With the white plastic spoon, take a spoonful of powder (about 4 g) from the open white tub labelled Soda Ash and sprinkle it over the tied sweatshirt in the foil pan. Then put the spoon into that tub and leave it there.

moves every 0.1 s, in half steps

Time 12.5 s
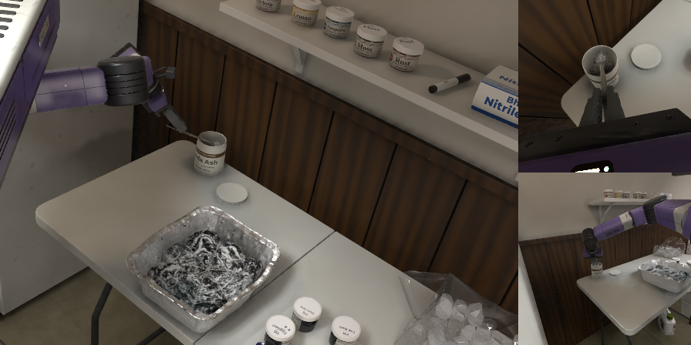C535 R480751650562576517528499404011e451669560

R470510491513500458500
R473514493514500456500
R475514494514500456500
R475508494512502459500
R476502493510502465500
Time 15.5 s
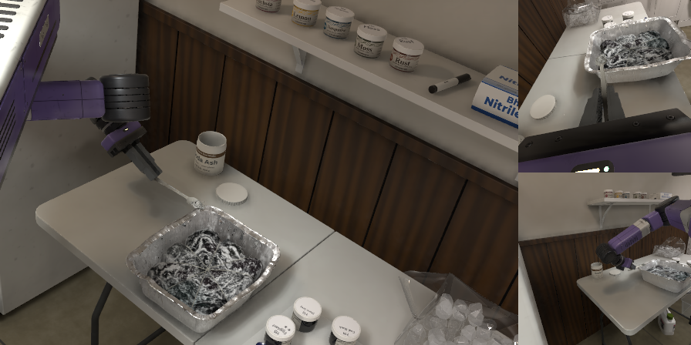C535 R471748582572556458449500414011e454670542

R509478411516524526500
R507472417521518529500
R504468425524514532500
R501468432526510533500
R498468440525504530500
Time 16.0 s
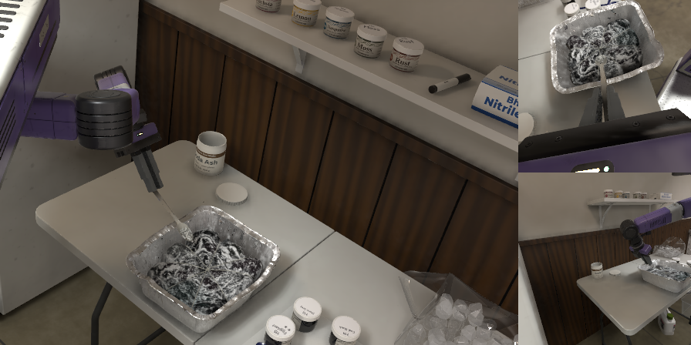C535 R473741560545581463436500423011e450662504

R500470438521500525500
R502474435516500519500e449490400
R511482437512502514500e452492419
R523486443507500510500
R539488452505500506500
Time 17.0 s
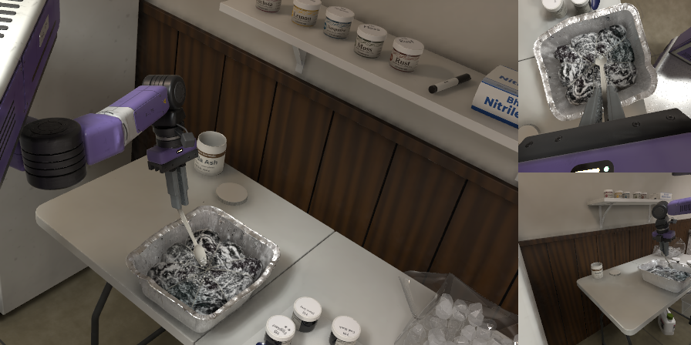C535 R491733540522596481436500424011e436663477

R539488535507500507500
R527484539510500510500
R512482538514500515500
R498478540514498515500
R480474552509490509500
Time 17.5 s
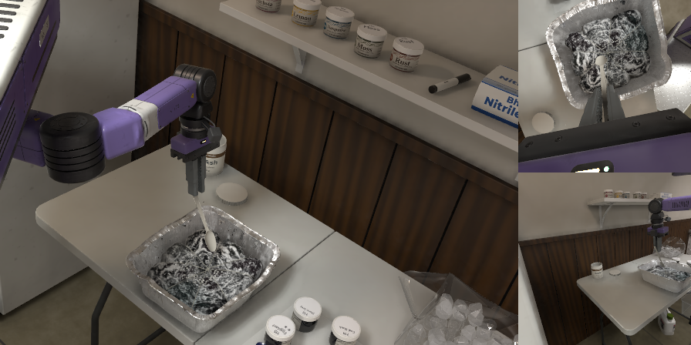C535 R497729550511599491436500423011e442664485

R465470566502482501500e512482531
R459474586496474495500e518476547
R457482605494468491500e524476566
R462488613494466491500e527486576
R468490614497468493500e527492583
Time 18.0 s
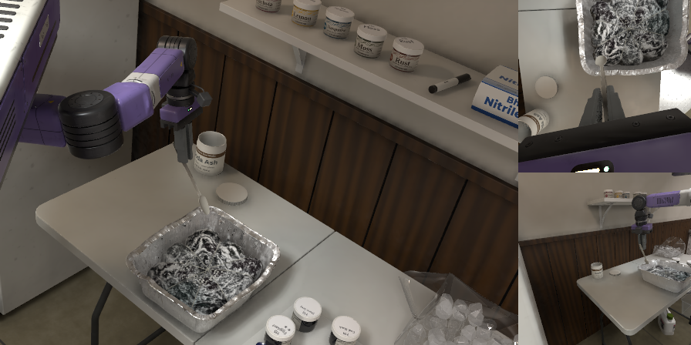C535 R487724575517598491457500410011e448659500

R475492615499472494500e523494588
R480494614500474493500e520496593
R485496614500474493500e516500595
R487496616499476494500e510500596
R488498617501478496500e507508601
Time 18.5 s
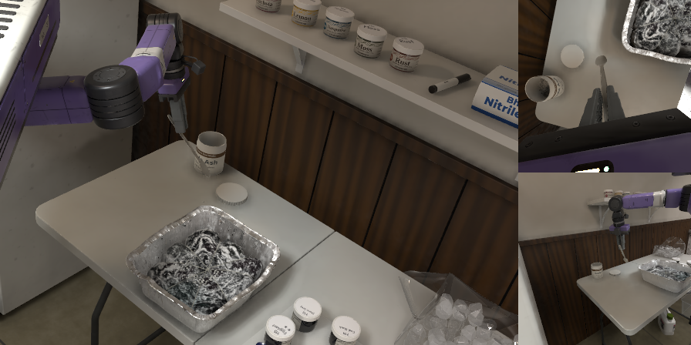C535 R482723607524597495481499402011e453658526

R489498615501478496500e501508599
R492500615501478496500e495510597
R495500614502478497500e489510598
R496502610502478497500e484512594
R497502604502478497500e481512589
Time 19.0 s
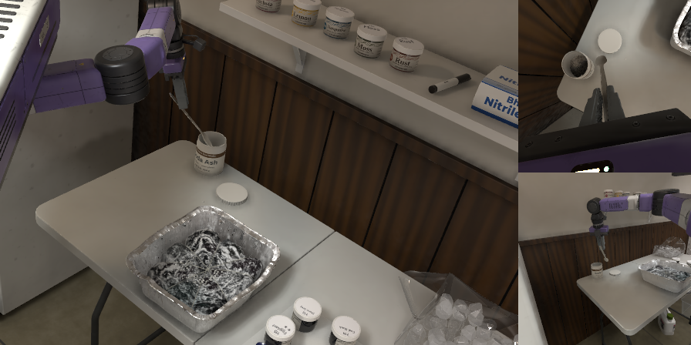C535 R481724639527596500502500400011e451661554

R498504589501482498500
R499504568501484498500
R500502534
R501498508
hold
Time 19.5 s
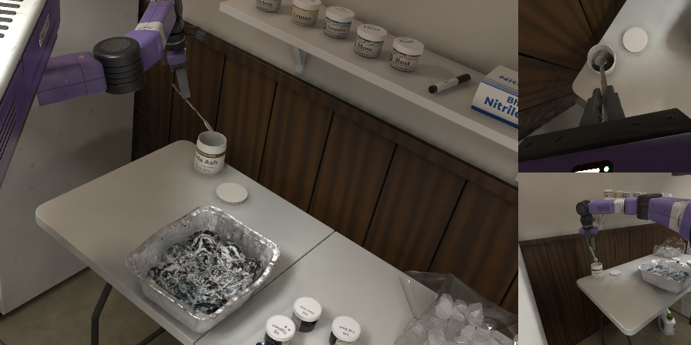C535 R481725654528596504514500401011e447664568

hold
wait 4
R500496497
hold
hold
hold
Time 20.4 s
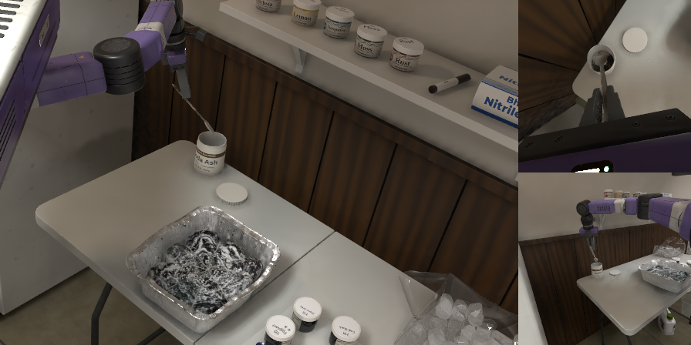C535 R481725654527596504513500401011e447664567

R507526500499500509500
R519556501496500519500
R523572502498500520500
R520572502499500512500e494540525
R518560503500500507500
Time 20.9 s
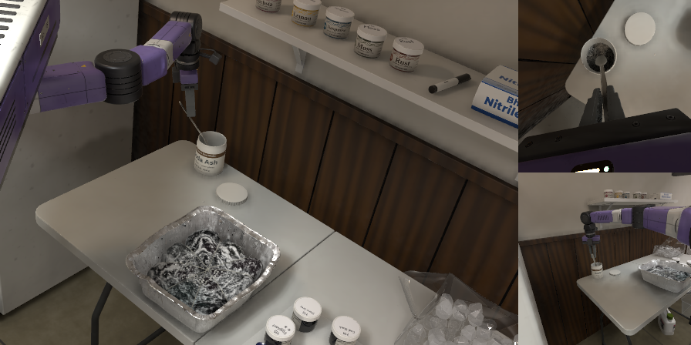C535 R486742654514599501513500401011e446674573

R513544502
R514530500500500503500
R516526502
R514524500
R512524501500500497500
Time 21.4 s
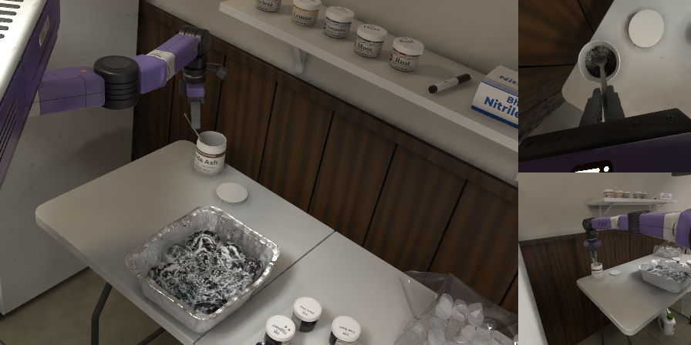C535 R490751655512599502513500401011e444680578

hold
R500502500
hold
hold
hold
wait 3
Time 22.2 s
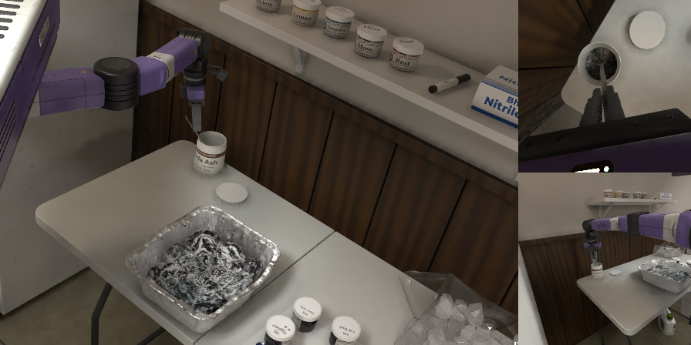C535 R491752655513599501513500401011e444681578

R498496499500500500529
hold
hold
R498498499
hold
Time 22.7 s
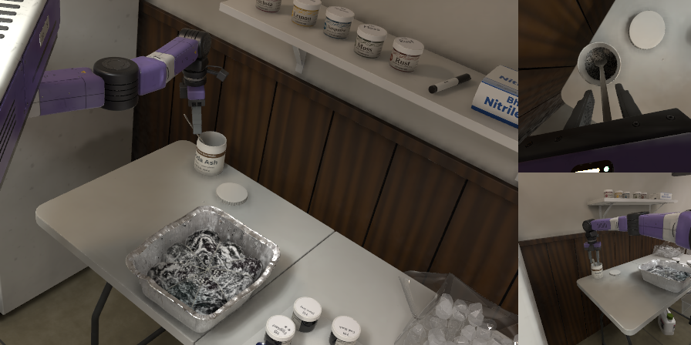C535 R491752655513599501513500401040e443681578

hold
R498496499501500498540
R485476497
R466450493500500497500
R444438489502500494500e521454456
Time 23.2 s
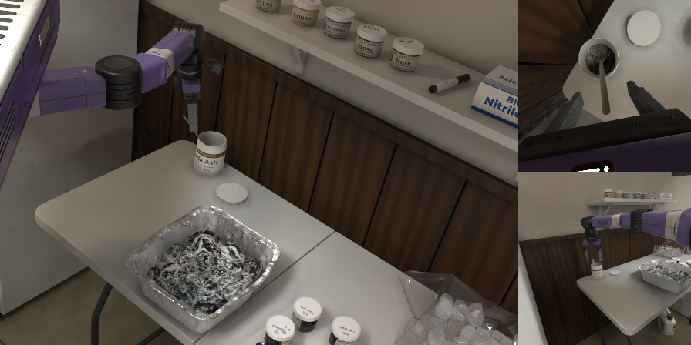C535 R486746655515599502513500401080e445678575

R423442487503500490500
R412450486502500487500
R404458486502500487500
R409466487501500488500
R418474488501500488500e497468493
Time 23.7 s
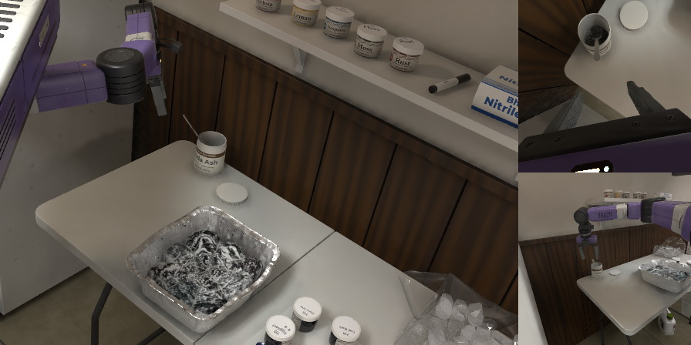C535 R462735651528596504513500401080e449668564

R444484492501500491500
R476492495500500497500
hold
R498498499
hold
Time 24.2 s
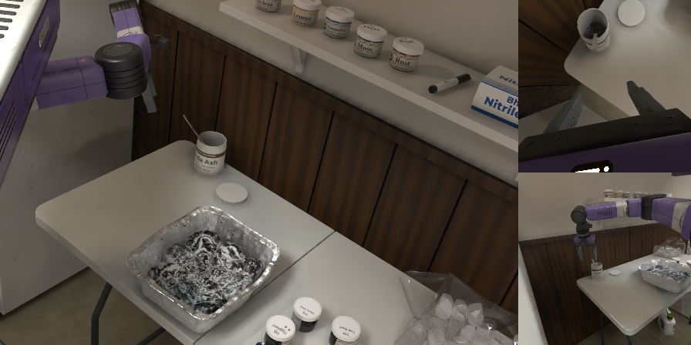C535 R458733650530595504513500401080e449665563

hold
hold
hold
hold
hold
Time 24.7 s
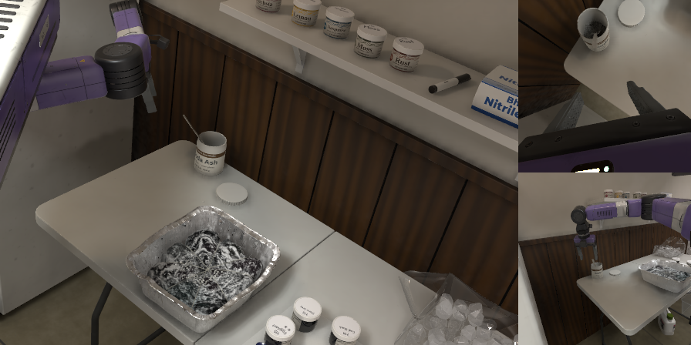C535 R457733651530595504514500401080e449665563

done
